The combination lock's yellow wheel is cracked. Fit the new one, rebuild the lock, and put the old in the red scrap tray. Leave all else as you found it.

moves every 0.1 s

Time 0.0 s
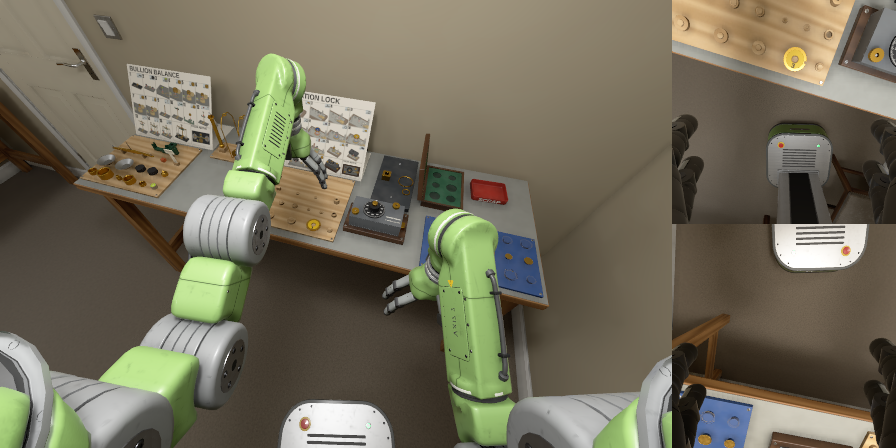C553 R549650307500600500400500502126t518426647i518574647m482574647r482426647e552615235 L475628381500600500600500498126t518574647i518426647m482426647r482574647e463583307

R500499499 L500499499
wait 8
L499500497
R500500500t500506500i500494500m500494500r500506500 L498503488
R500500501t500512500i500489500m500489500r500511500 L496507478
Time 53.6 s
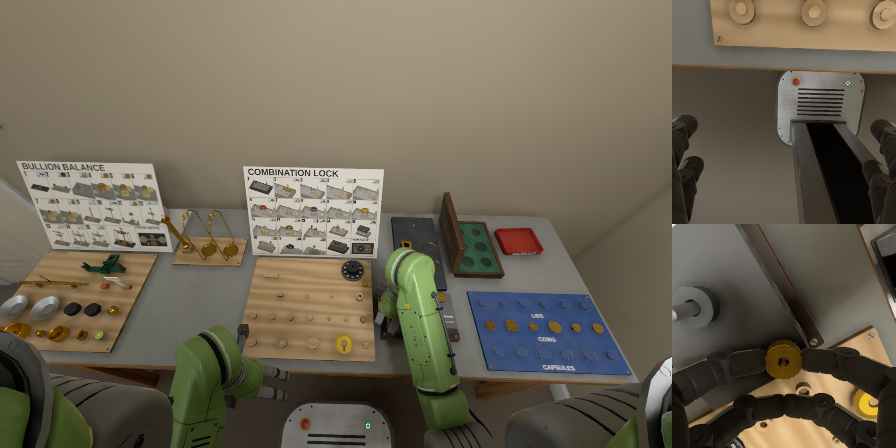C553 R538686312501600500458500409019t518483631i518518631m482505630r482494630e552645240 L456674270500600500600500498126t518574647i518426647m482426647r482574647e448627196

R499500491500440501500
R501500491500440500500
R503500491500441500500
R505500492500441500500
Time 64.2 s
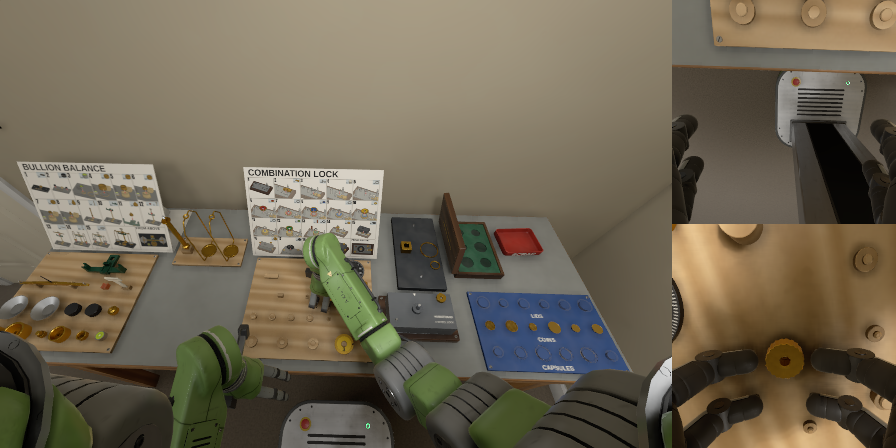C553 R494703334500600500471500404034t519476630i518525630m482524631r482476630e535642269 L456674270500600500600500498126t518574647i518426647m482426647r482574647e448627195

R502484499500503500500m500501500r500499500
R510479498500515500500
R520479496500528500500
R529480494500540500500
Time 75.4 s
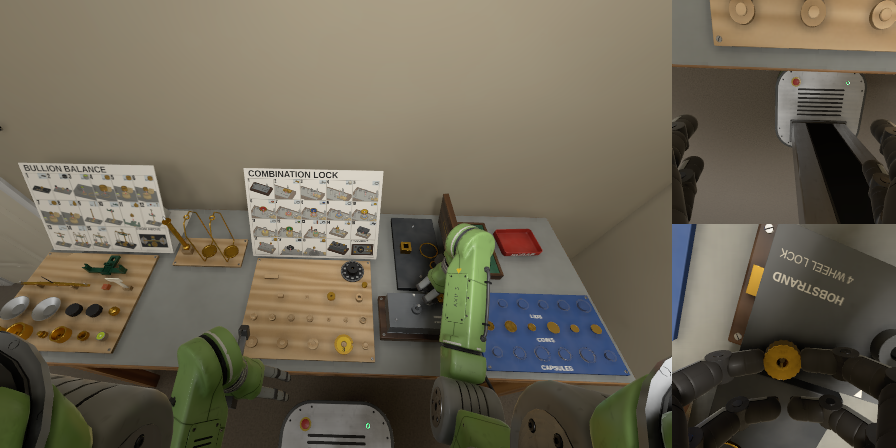C553 R572688329500600499410500456020t518481631i518517631m482510627r482490628e555641256 L456675270500600500600500498126t518574647i518426647m482426647r482574647e447628196

R493499495500441500500
R494500494500440500500
R496500492500440500500i500492497m500501501r500499501
R498500491500441501500t500504498i500493497
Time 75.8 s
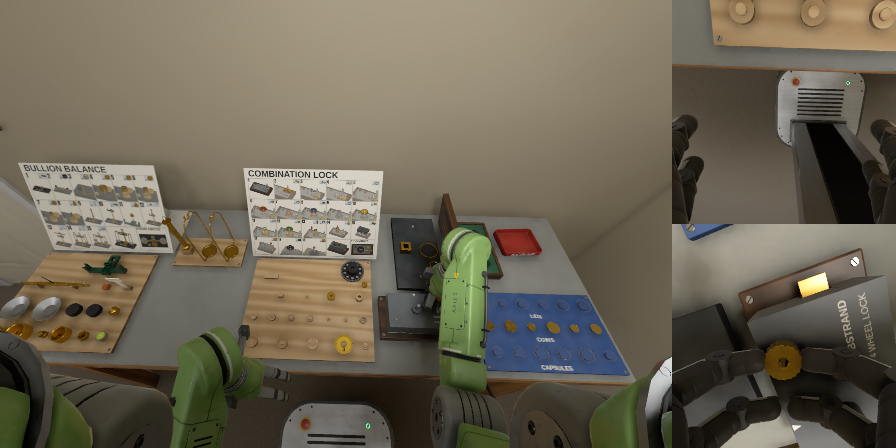C553 R570688326501600500467500406020t518482631i518518631m482510628r482490628e554639253 L456675270500600500600500498126t518574647i518426647m482426647r482574647e447628196

R499500492500445501500t500503499i500495498
R500499495500465500500t500501500i500498500r500500499
R500499498500487500500t500499500i500500499m500500499
Ri500501499m500501499r500499499
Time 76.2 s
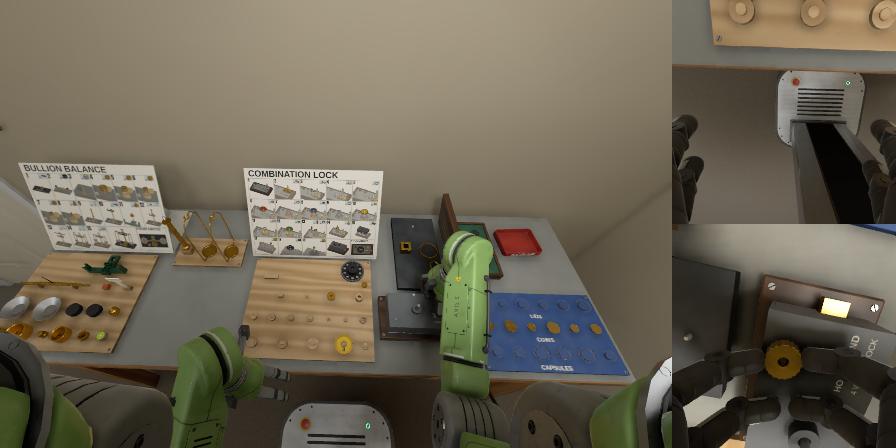C553 R570688324500600500520500402023t518481631i518519631m482510628r482490628e554637250 L456675270500600500600500498126t518574647i518426647m482426647r482574647e447628196

R500498501500504500500t500498499i500501499m500502499r500498500
R500493504500525500500t500497499i500502500m500503500r500497500
R500488507500547500500t500495500i500505500m500508501r500492501
R501491508500558500500i500506500m500510502r500490502
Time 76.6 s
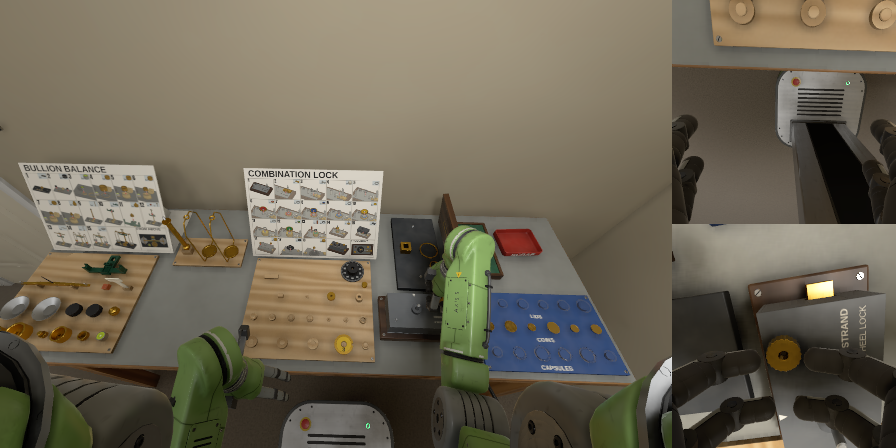C553 R570684326500600500473500404030t518476630i518523631m482516628r482484628e554638252 L456675270500600500600500498126t518574647i518426647m482426647r482574647e447628196

R504496508500559500500t500498500i500503499m500509502r500491502
R506501507500559500500m500506502r500494502
R507502506500560500500i500499500e503502507 Le500501500
R508502504500560500500t500501500
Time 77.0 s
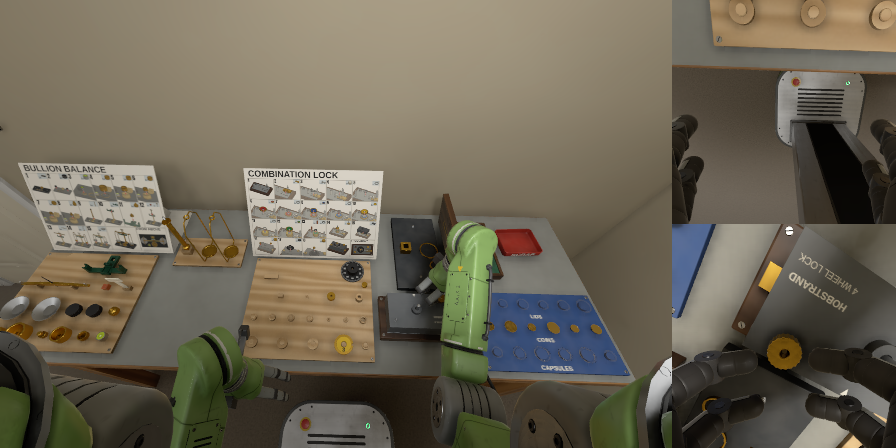C553 R572685329500600500408500461033t518475630i518524631m482523630r482477630e555640256 L456675270500600500600500498126t518574647i518426647m482426647r482574647e447628195

R508502501500559500500
R508502499500559500500
R509502498500560500500
R508502496500559500500
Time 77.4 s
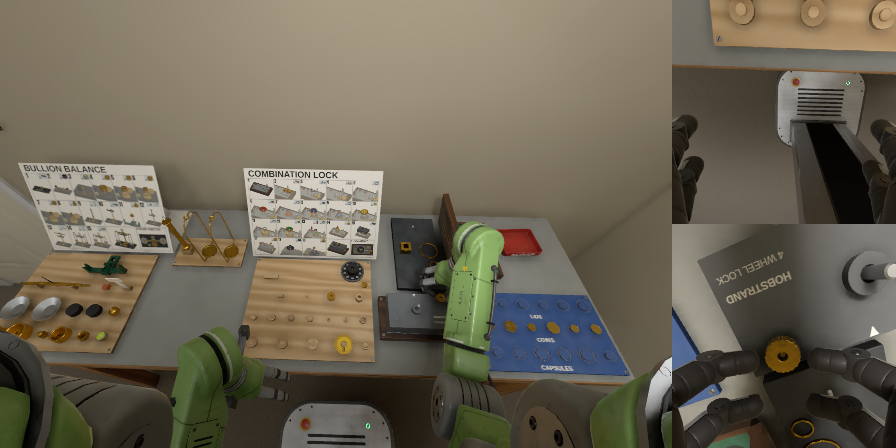C553 R576686329500600500412500547032t518476630i518524631m482523630r482476630e556642257 L456675270500600500600500498126t518574647i518426647m482426647r482574647e447629196

R507502494500559500500
R506502493500560500500
R504502491500560500500
R502502490500559500500
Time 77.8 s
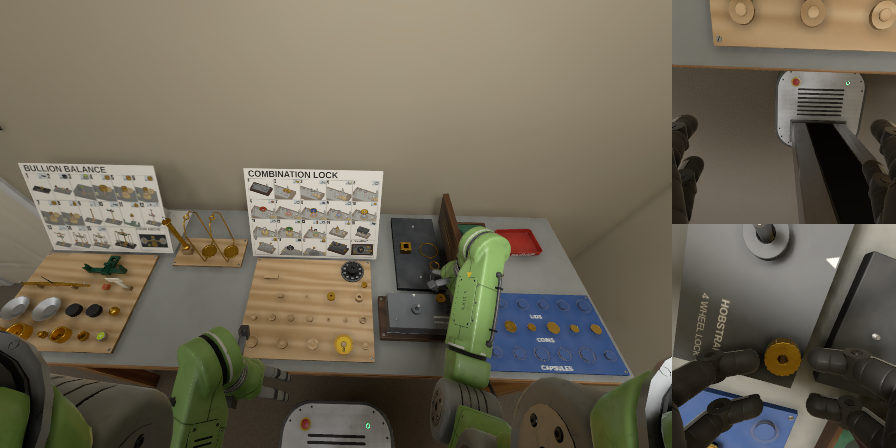C553 R578687326500600500481500598032t518476630i518524631m482523630r482476630e556645255 L456675270500600500600500498126t518574647i518426647m482426647r482574647e447629195

R500502491500559500500
R498502491500559500500
R496502491500559500500t500503500i500497499m500498500r500502500
R494502492500560500500t500505500i500495499m500496500r500505500
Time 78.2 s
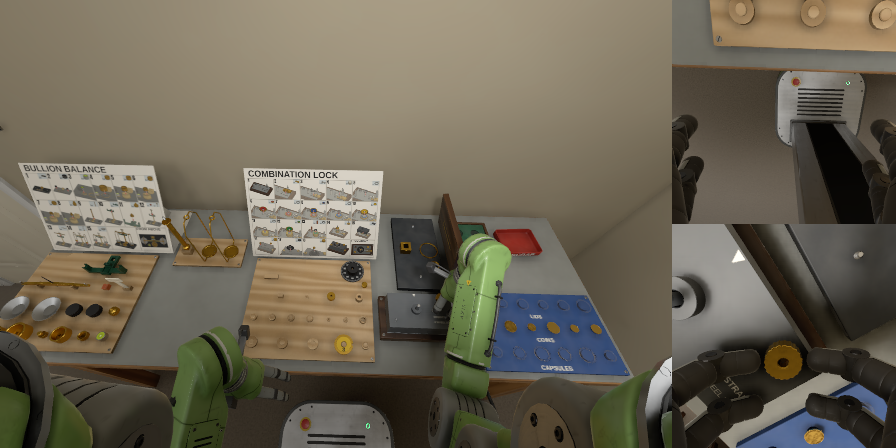C553 R578688322500600500555500583031t518477630i518523631m482523630r482477630e555647252 L456675270500600500600500498126t518574647i518426647m482426647r482574647e447629196

R494501494500555500500i500495500m500496500
R496500497500535500500t500503500i500495500m500496500r500505500
Rt500498500i500496500m500496500r500505500
Ri500499500m500500501r500501500
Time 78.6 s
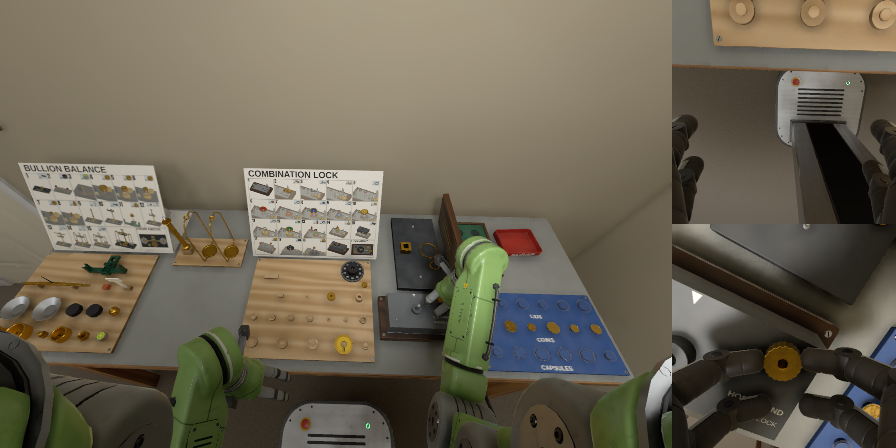C553 R576688321500600500590500544023t518479631i518519631m482518630r482483630e555648251 L456675270500600500600500498126t518574647i518426647m482426647r482574647e447629196

Rt500502498i500495498m500496498r500503498
Rt500506497i500491495m500492496r500507496
Rt500508496i500488493m500489494r500510494
R499499498t500506497i500489494m500493496r500508496
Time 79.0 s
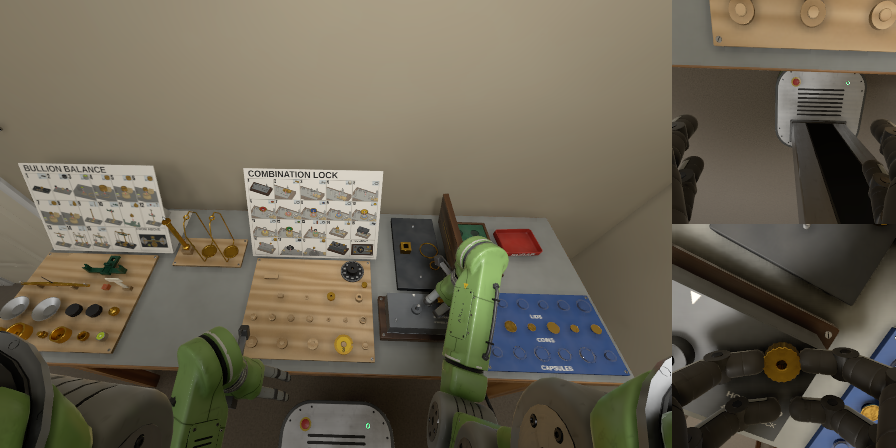C553 R576688321500600500590500544020t518481629i518517629m482509626r482491626e554648250 L456675270500600500600500498126t518574647i518426647m482426647r482574647e447629195

R499499498500500500500t500509497i500487494m500494498r500506498
hold
Ri500486494
Rt500507497i500488495m500499500r500501500
Rt500505498i500490496m500502501r500499501
Rt500503499i500493498m500504503r500496503
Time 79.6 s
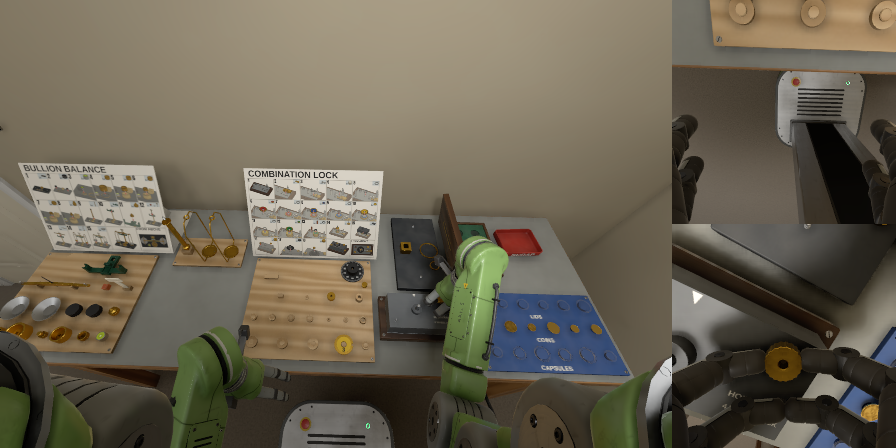C553 R576688321500600500590500544020t518482630i518518630m482507626r482493626e555648250 L456675270500600500600500498126t518574647i518426647m482426647r482574647e447629195

Rt500502499i500494498m500505503r500495503
R501500500500487500500t500501499i500495498m500505502r500495502
R504500502500463500500i500495498m500504501r500496501
R506500504500446500500m500502501r500498501
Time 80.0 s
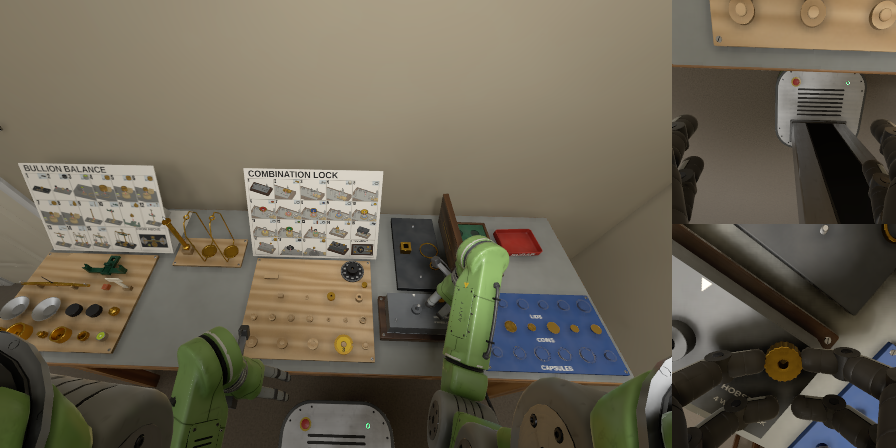C553 R576688321500600500583500556021t518481630i518518631m482512629r482488629e555647251 L456675270500600500600500498126t518574647i518426647m482426647r482574647e447629195

R505500506500441500500t500503499i500492497m500499500r500501500
R503500507500440500500t500506498i500489495m500495498r500505498
R501499508500439500500t500507497i500487494m500493496r500507496
R499499508500439500500
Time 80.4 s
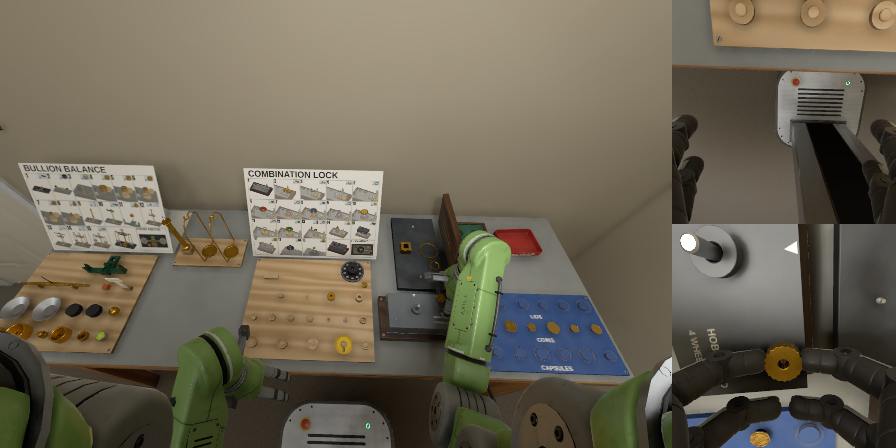C553 R578688325500600500499500600020t518482630i518518631m482509627r482491627e556646254 L456675270500600500600500498126t518574647i518426647m482426647r482574647e447629195

R497499508501440500500t500506497i500489495m500498499r500502499
R496499507501440500500t500505498i500490496m500501501r500499501
R494499506500440500500t500504498i500492497m500503502r500497502
R492500505500440500500t500503498i500493497m500504502r500496502
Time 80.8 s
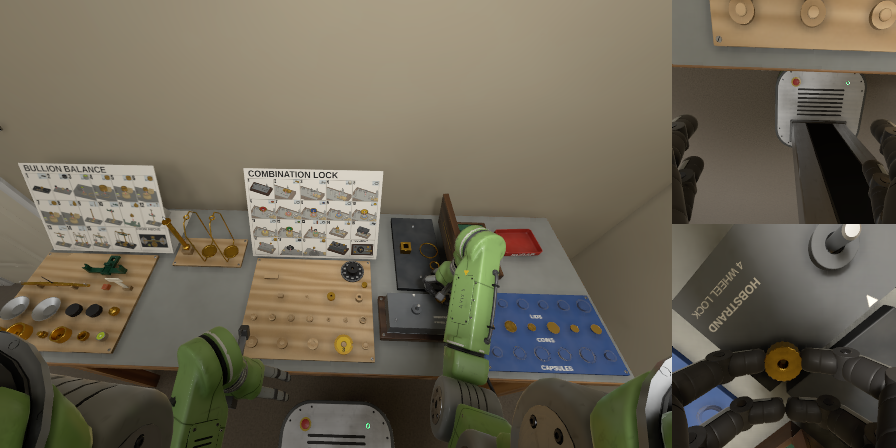C553 R577688328500600499421500562020t518482631i518518631m482509627r482492627e556644257 L456675270500600500600500498126t518574647i518426647m482426647r482574647e447629195

R492500503501440500500t500502499i500494498m500504502r500496502
R491499501501441500500i500496499m500504502r500496502
R491500499500441500500i500495498m500502501r500498501
R491500497500440500500t500504498i500494497m500499500r500501500
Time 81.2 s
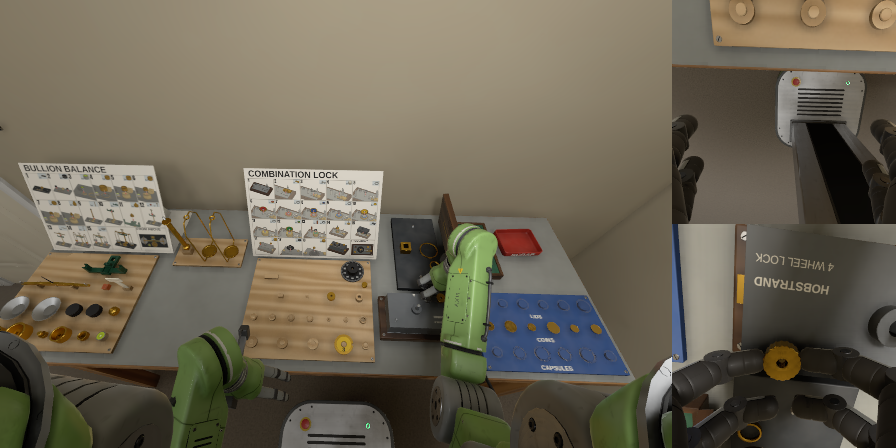C553 R573688329500600500401500488021t519481631i518517631m482513629r482488629e555642256 L456675270500600500600500498126t518574647i518426647m482426647r482574647e447629196

R492500496500440500500t500505498i500492497m500498499r500502499
R493500494500441500500t500506497i500491496m500496498r500504498
R494499492501441500500i500490496
R496500491501440500500
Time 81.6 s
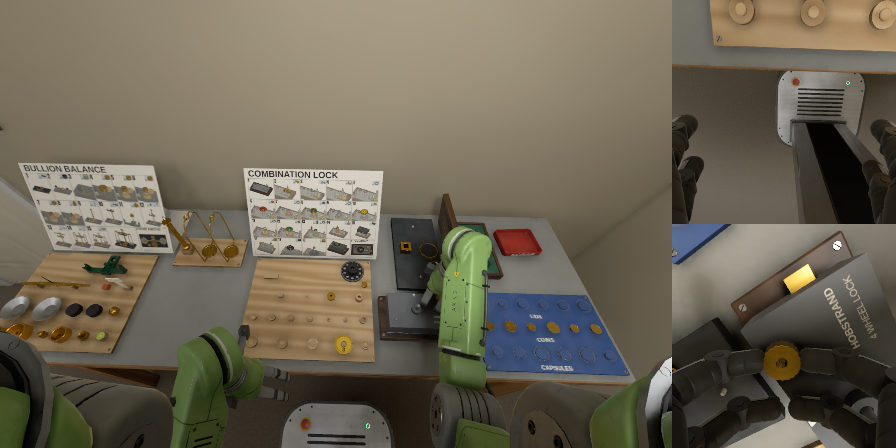C553 R570688327500600500457500410020t519481630i518517631m482510628r482491627e554640253 L456675270500600500600500498126t518574647i518426647m482426647r482574647e447629196

R498500491500441500500i500491497
R500499491500441500500t500505498i500492497m500501500r500499500
R502500491500441500500i500493497m500501501r500499501
R502500493500454500500t500502499i500496498m500501500r500499500
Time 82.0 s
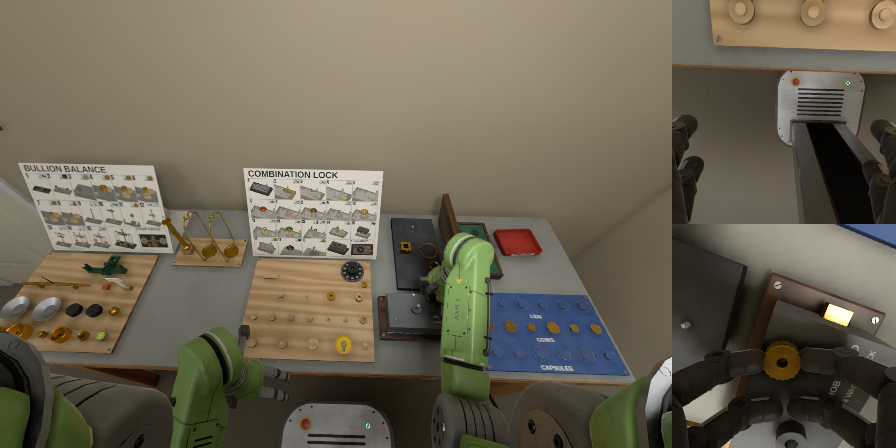C553 R570688323500600500542500409020t519481630i518517631m482510627r482491627e553637249 L456675270500600500600500498126t518574647i518426647m482426647r482574647e447629196

R501499497500477500500t500500499i500499500m500499500r500501500
R500499499t500499500i500501500m500500499r500500499
Rt500498500i500501500m500501500r500498500
R499497502500514500500t500498500i500502500m500503500r500497500
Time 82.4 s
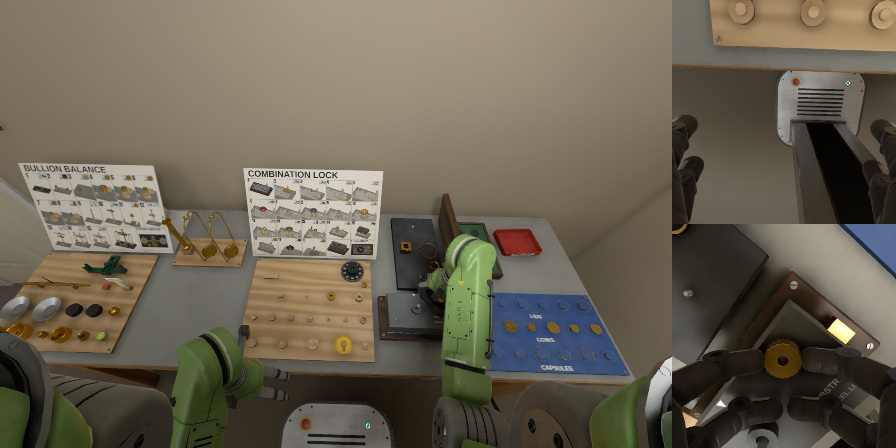C553 R570687322500600500560500420024t519480631i518519631m482510627r482491627e553637248 L456675270500600500600500498126t518574647i518426647m482426647r482574647e447629196

R497494505500537500500t500497499i500502499m500504500r500496500
R497492508500554500500t500495500i500506499m500511502r500489502
R499492509500559500500t500497500i500505499m500511502r500489502
R501494509499559500500i500503500m500509503r500491503
